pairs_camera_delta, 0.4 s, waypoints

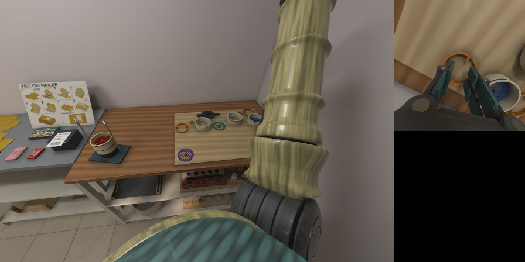R 437 -25 916, -1 73 69, -39 -63 67, 33. Base. Head -44 43. Camera 677, 0 -73 -68

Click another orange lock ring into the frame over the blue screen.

position x=+6 y=+1 z=+8 rotation rx=-0.3 ry=-0.2 rz=+0.2 | base forward=+0 left=+0 turn_left=+0.0
